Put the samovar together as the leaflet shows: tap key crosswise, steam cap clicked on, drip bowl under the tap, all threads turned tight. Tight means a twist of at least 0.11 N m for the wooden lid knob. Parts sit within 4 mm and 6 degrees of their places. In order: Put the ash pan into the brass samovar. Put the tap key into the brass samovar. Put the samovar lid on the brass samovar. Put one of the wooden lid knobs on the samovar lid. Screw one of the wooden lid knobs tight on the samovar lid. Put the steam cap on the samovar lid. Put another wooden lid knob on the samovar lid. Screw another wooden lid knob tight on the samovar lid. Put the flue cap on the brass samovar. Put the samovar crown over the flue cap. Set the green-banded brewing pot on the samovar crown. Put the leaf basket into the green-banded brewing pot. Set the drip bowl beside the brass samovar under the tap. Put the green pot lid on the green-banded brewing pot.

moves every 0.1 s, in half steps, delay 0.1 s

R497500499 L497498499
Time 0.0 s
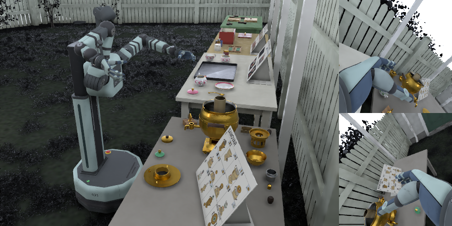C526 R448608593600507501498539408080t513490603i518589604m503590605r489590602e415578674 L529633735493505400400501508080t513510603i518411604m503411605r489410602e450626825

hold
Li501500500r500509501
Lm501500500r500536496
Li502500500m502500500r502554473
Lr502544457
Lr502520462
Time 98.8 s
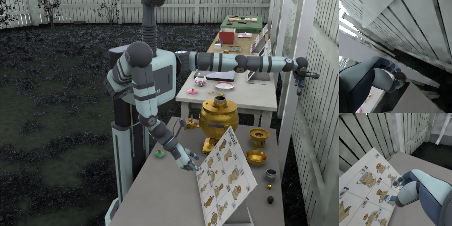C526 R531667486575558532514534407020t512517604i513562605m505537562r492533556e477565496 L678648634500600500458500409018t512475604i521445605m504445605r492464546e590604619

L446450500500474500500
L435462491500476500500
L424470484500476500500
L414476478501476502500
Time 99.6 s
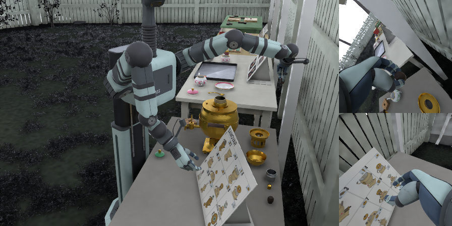C526 R531667486575558532514534407020t512517604i513562605m505537562r492533556e477565496 L650633629501600500494500400018t512475604i521445605m504445605r492464546e575574602

L422482478501478502500
L440486483501482502500t503478492i497513496m501510496
L465494489
hold
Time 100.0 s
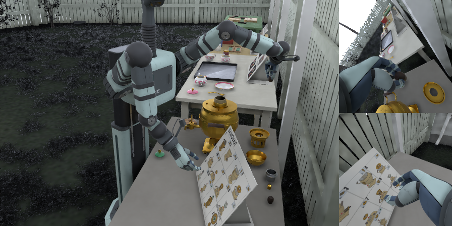C526 R531667486575558532514534407020t512517604i513562605m505537562r492533556e477565496 L633629624501600500512500401018t512475604i520445605m505445605r492464546e565563598

hold
hold
L497498502500498500500
Lt502479492i498512496
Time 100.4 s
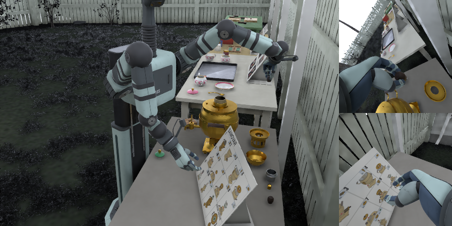C526 R531667486575558532514534407020t512517604i513562605m505537562r492533556e477565496 L632629624501600500512500401018t513476604i520445605m506445605r492464546e565564598

L497498502500500500500 B500498502
L498500501 B498492512
B497483527
B495474543
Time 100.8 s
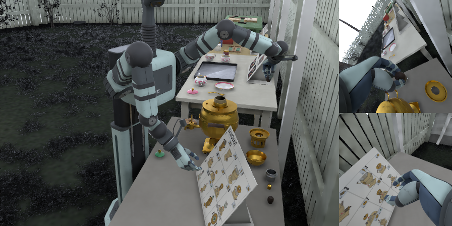C526 R532667487574558534516534407020t512517604i513562605m505537562r492533556e478565494 L630629627500600500515500401018t513476604i519445605m506445605r492464546e563564600

B494466555
B493460564
B494457569
B494457570
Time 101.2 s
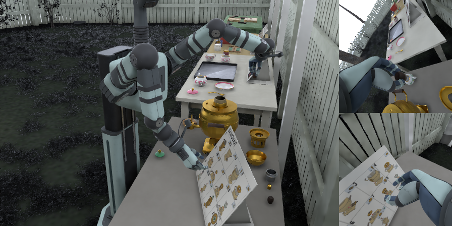C526 R539667488567558546532534411020t512517604i513562605m505537562r492533556e485565486 L611629644501600500532500405018t513476604i519445605m506445605r492464546e549564605

L500500500 B494459566
B494464558
B495471547
B496480533
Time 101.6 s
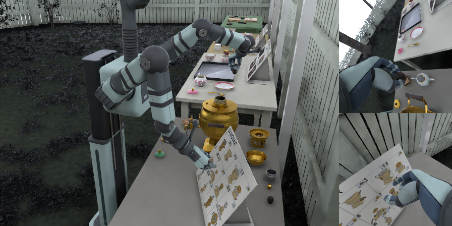C526 R546667491558558557547534418020t512517604i513562605m505537562r492533556e492565481 L590629656501600500547500412018t513476604i519445605m506445605r492464546e538564608

B498489517
hold
hold
hold
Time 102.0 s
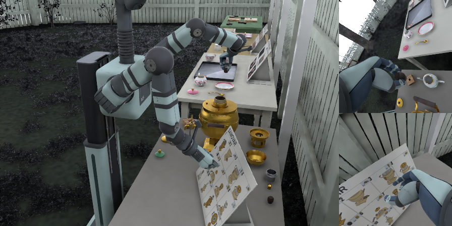C526 R548667492554558561552534421020t512517604i513562605m505537562r492533556e495565479 L582629660501600500553500415018t513476604i519445605m506445605r492464546e532564609

hold
hold
hold
hold
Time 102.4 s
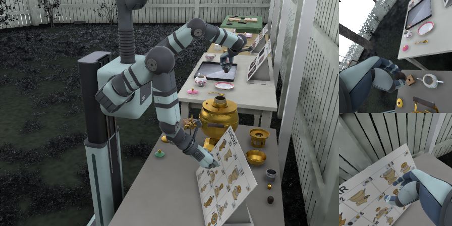C526 R548667493554558561552534421020t512517604i513562605m505537562r492533556e495565479 L582629660500600500553500415018t513476604i519445605m506445605r492464546e532564609

hold
hold
L494500499
L484502489500492500500
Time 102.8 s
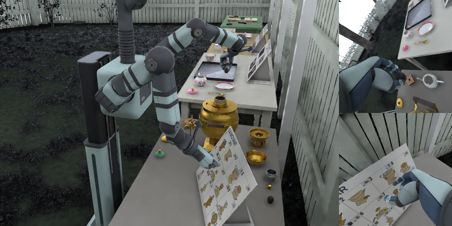C526 R548667493554558561552534421020t512517604i513562605m505537562r492533556e495565479 L582629660500600500553500415018t513476604i519445605m506445605r492464546e532564609

L470508479500484500500
L455514469500476500500
L445516461500470500500
L440518457500468500500
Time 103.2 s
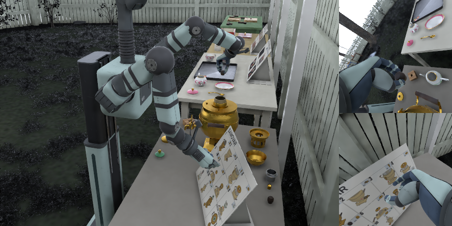C526 R548667492554558561552534421020t512517604i513562605m505537562r492533556e495565479 L574632654501600500566500425018t513476604i519445605m506445605r492464546e529560608

L439520455500466500500
L440520457500466500500
L443518458498466501500
L449518459498466501500
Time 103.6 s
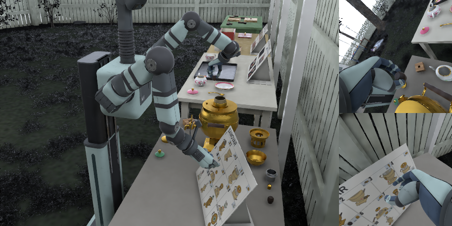C526 R548667492554558561552534421020t512517604i513562605m505537562r492533556e495565479 L563636645501600501581500441018t513476604i519445605m506445605r492464546e526557611

L459520460500468500500
L475522464500468500500
L491522470498466501500
L504520476498466501500
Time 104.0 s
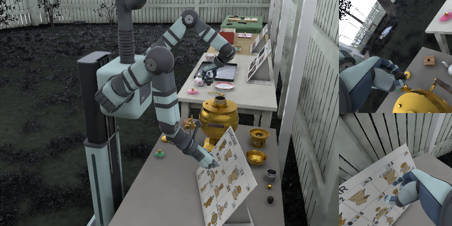C526 R548667492554558561552534421020t512517604i513562605m505537562r492533556e495565479 L556640637501600500593500463018t513476604i519445605m506445605r492464546e525555618

L515518479500466500500
L523518481500468500500
L529520482500468500500
L533520482500468500500
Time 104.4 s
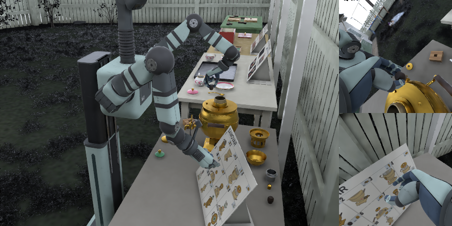C526 R548667492554558561552534421020t512517604i513562605m505537562r492533556e495565479 L561645632500600500600500490018t513476604i519445605m506445605r492464546e532563621

L536520482500466500500
L537520484499466498500
L535518485499468498500
L529516487499474498500
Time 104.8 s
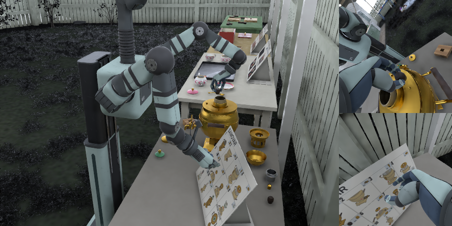C526 R548667492554558561552534421020t512517604i513562605m505537562r492533556e495565479 L569650628500600500599500516018t513476604i519445605m506445605r492464546e539572621

L521512489500482500500
L510504494500490500500
L501500497
hold
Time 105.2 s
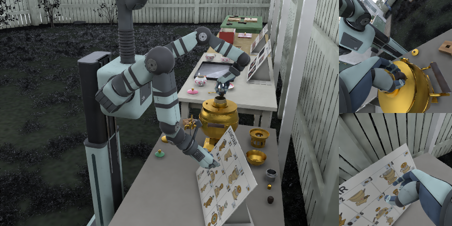C526 R548667492554558561552534421020t512517604i513562605m505537562r492533556e495565479 L573651627500600500597500524018t513476604i519445605m506445605r492464546e541576620

hold
hold
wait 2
L496500500
hold
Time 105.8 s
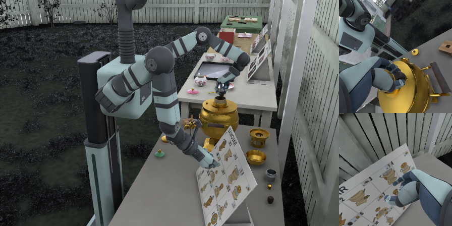C526 R548667492554558561552534421020t512517604i513562605m505537562r492533556e495565479 L573651627500600500597500524018t513476604i519445605m506445605r492464546e541576620

hold
hold
L498506497
L500510496
L498510497
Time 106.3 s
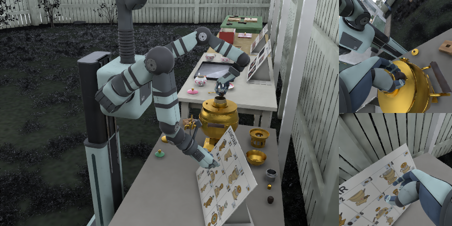C526 R548667492554558561552534421020t512517604i513562605m505537562r492533556e495565479 L573652626500600500597500524018t513476604i519445605m506445605r492464546e541576621

L497508499
L497506499
L500504500
L499502503
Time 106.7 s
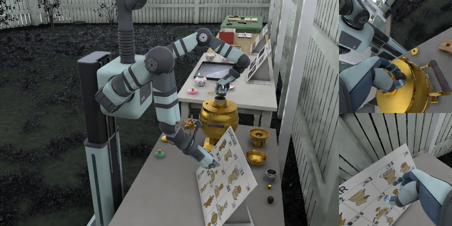C526 R548667493554558561552534421020t512517604i513562605m505537562r492533556e495565479 L573654626500600500597500524018t513476604i519445605m506445605r492464546e542577621

L498502504
L495504503
L492504503
L493504500t503477491m499510496
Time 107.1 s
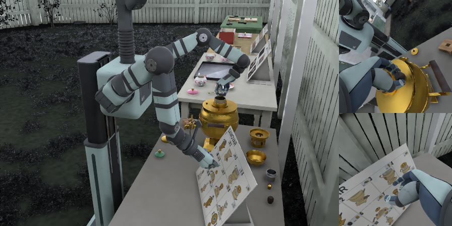C526 R548667492554558561552534421020t512517604i513562605m505537562r492533556e495565479 L573654626500600500597500524018t513476604i519445605m506445605r492464546e542578621

L493504497t503476491
L497506495t503475490m499511496
L501504497i499513496
L502500499m500511495
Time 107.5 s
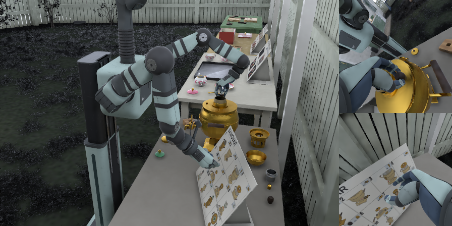C526 R548667493554558561552534421020t512517604i513562605m505537562r492533556e495565479 L573655626500600500597500524018t513476604i519444605m505445605r492464546e542578622

L501500502
L497500502
L495502503t502477491
hold
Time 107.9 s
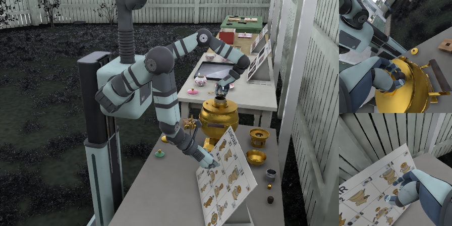C526 R548667492554558561552534421020t512517604i513562605m505537562r492533556e495565479 L573655626500600500597500524018t513475604i521445605m505445605r492464546e542578621

L496500500
Lt502478492i497512496m500510496
hold
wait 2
L497498499499524498500
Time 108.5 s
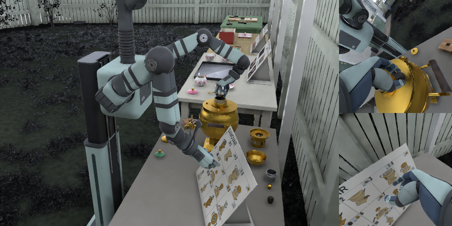C526 R548667493554558561552534421020t512517604i513562605m505537562r492533556e495565479 L573656626500600500597500524018t513476604i519445605m505446604r492464546e542578622

L497498499499552498500
L497498499500578500500
L497498499500596500500
L497498499500606500500
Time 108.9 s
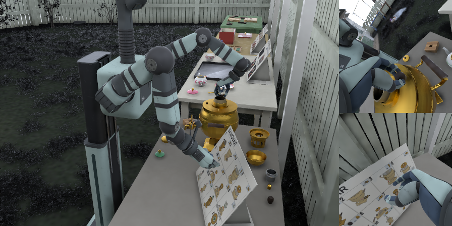C526 R548667492554558561552534421020t512517604i513562605m505537562r492533556e495565479 L573656626500600500598500480018t513476604i519445605m505446604r492464546e541576613

L496498500499608498500
L496498500499608498500
L497498502500606500500e453452463
L497498502500606500500
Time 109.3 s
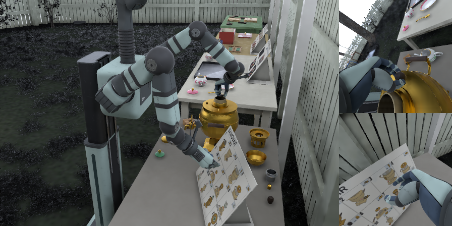C526 R548667492554558561552534421020t512517604i513562605m505537562r492533556e495565479 L573656626500600500553500415018t514476604i519445605m505446604r492464546e533566603

L498498501499606498500t500477491m500509496
L498500501499608498500
L498500501500608500500
L498500501500606500500
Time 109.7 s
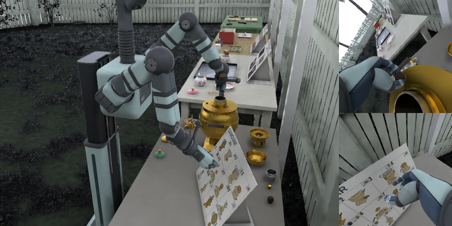C526 R548667492554558561552534421020t512517604i513562605m505537562r492533556e495565479 L572656626500600500476500403018t513476604i519445605m505446604r492464546e522556599

L498500501498606501500
L499500503498606501500
L498502504498604501500e482480596
L498502504497600499500e487490581
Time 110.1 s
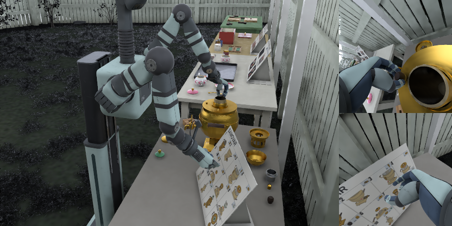C526 R548667492554558561552534421020t512517604i513562605m505537562r492533556e495565479 L572656626500600500414500449018t513476604i519445605m505446604r492464546e515548609

L498502504498598501500e499500562
L499502503500600500500t500476491e508512566
L499502503498604501500
L499502503498608501500
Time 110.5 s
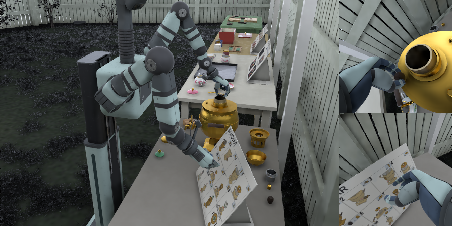C526 R548667492554558561552534421020t512517604i513562605m505537562r492533556e495565479 L572656626500600500402500521018t512476604i519445605m505445604r492464546e514547625

L500504504498610501500
L499502503500594500500
L499502503500574500500
L498502504501546502500
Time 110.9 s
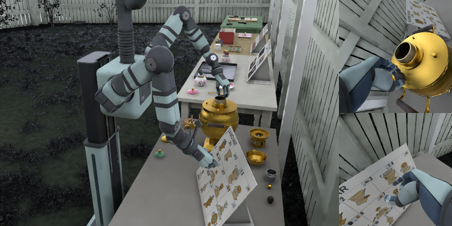C526 R548667493554558561552534421020t512517604i513562605m505537562r492533556e495565479 L572656626501600500441501581018t512476604i519445605m505445604r492464546e517554641

hold
hold
L497502502501500502500t501478492i499511496m500509497
Lt500490497i500505499m500504499
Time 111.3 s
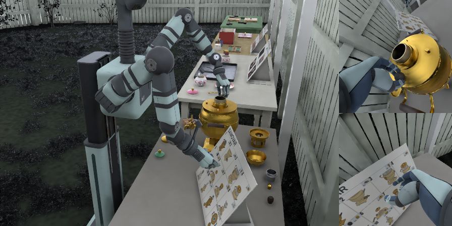C526 R548667492554558561552534421020t512517604i513562605m505537562r492533556e495565479 L572656626501600500453501588018t512476604i519445605m505445604r492464546e519557643

Lt501500500i499500500m500501500
Lt500501500i499499500m500499500
hold
Lt500501500i500499500m500499500
Lt500502500i500499500m500499500
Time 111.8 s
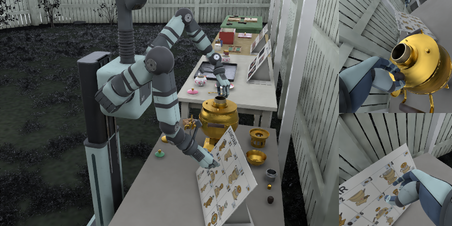C526 R548667492554558561552534421020t512517604i513562605m505537562r492533556e495565479 L572656626500600500453500588022t512478604i519443605m504443605r492464546e519557643

Lt500506500i500495500m500495500r500501501
L498500501t501506500i501494500m501493500r500501504
Lt501504500m501495500r500501504
Li501499500m501499500r500501504
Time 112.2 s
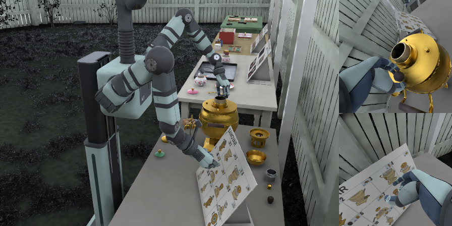C526 R548667493554558561552534421020t512517604i513562605m505537562r492533556e495565479 L572656626500600500453500588034t512483604i520437605m505437605r492465550e519557643

L497498499500486500500i500501500r500501505
L497498499503464501500
L498498497504440502500r500501503
L498496497505422504500
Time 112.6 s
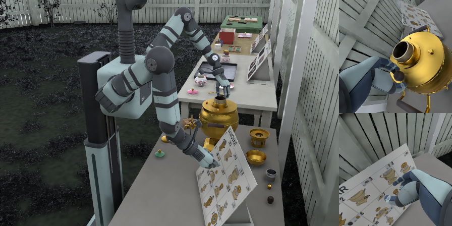C526 R548667493554558561552534421020t512517604i513562605m505537562r492533556e495565479 L573656626499600501438499578033t512484604i520438605m505438605r492466554e518555642

L499496498506412506500r500500501
L499498498506410506500
L499498498504408507500
L500498500503408508500
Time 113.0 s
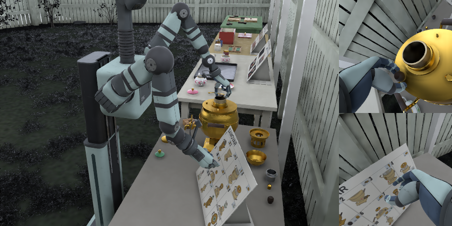C526 R548667493554558561552534421020t512517604i513562605m505537562r492533556e495565479 L572656626493600502403493524033t512484604i520438605m506438605r492466555e515549629

L501498502500410507500
L499498503499408506500
L498498501497408507500
L498498501496408505500e511518434
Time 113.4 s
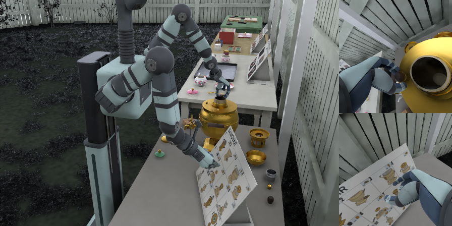C526 R548667492554558561552534421020t512517604i513562605m505537562r492533556e495565479 L573656626488599493414486451033t512484604i520438605m506438605r492466555e515549606

L498500504496408505500
L498500504495408503500
L498500504492408503500
L497500502492408503500
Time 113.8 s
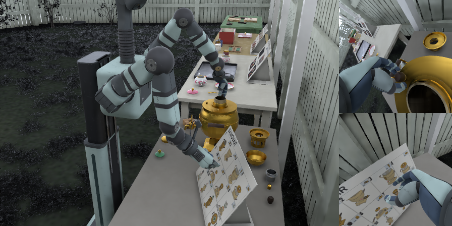C526 R548667492554558561552534421020t512517604i513562605m505537562r492533556e495565479 L573656626493598482465481408033t512484604i520438605m506438605r492466555e518552600

L495498503493408500500
L494500501493410500500
L494500501492410498500
L496500500493408497500
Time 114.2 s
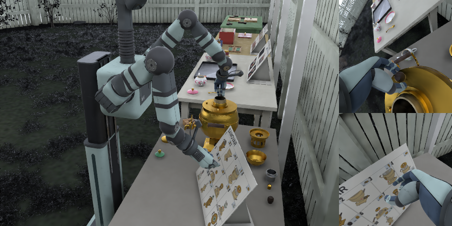C526 R548667492554558561552534421020t512517604i513562605m505537562r492533556e495565479 L572656626506597476522476406033t512484604i520438605m506438605r492466555e522554604

L496500500495408496500
L496500500494410494500
L494498499496410493500
L494498499496410493500
